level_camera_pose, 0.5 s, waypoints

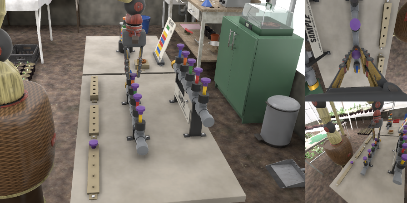R -61 526 1273, -1 100 0, -99 -1 -15, 30. Camera 697, 2 46 89, 100 -4 0
R485632568499600500401499485030

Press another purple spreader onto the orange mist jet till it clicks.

R484635568499600500401499485021
